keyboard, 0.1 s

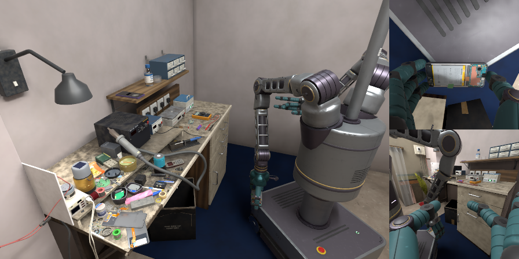R 693 691 1598, -92 -1 -39, -39 0 92, 74, tips 0 -53 232, 37 161 210, 0 50 235, -37 164 207. L 429 1206 1256, 0 100 0, -24 0 -97, 168, tips 0 103 231, 37 -88 234, 0 -93 234, -37 -88 234. Camera 1503, 0 47 88, 100 1 0

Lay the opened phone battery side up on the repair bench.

R> x1 L> x22 thumb 0 -11 1 index 0 5 1 middle 0 5 1 ring 0 6 1
